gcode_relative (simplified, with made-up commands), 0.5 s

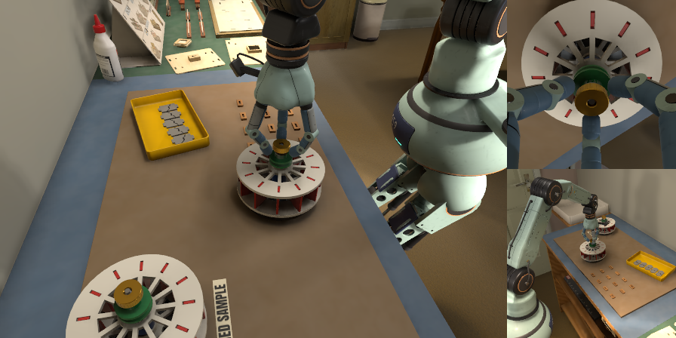R 415 335 138, 0 -1 -100, -89 -45 0, 35, tips 0 -25 147, 22 13 147, -22 12 147. Base. Camera 444 801 487, 3 -75 -66, -100 -4 0

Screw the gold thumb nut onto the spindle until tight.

G91 G1 X0.0 Y0.0 Z0.0 A-0.3 B0.3 C0.5 S25.2
M100 (thumb) 0.0 4.3 0.0
M100 (index) -4.1 -2.0 0.0
M100 (middle) 5.1 -2.1 0.1
